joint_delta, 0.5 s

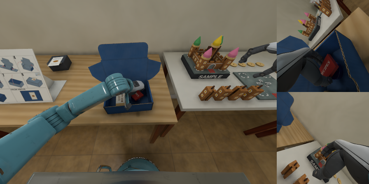R joints 53 103 -37 109 109 -41 -10, 484 -455 1062, 25 8 -96, 92 29 26, 60, tips 15 9 124, 21 84 125, 4 84 125. L joints 55 21 -60 111 25 -77 9, 512 19 859, 30 16 -94, -59 81 -4, 54, tips 14 -12 124, 21 -81 125, 4 -81 126. Torso joints 254. Base. Head 0 52. Camera 165 0 1301, 62 0 -78, 0 -100 0

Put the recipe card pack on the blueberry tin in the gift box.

R501500502500500498500499t500501500i500500500m500500500 L489504479483481529506486t500500500 T499 B500500500
